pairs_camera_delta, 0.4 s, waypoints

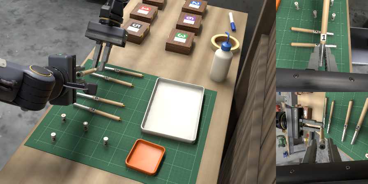R -147 -44 888, 24 -16 96, -2 98 17, 22. L -114 -73 1013, -26 97 1, -95 -26 19, 11. Camera 717, 6 -74 -66

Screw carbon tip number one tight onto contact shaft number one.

R: position x=-1 y=+2 z=-7 grip=+8 | L: position x=+0 y=+0 z=+0 rotation rx=+0.0 ry=-0.1 rz=-0.1 grip=-11
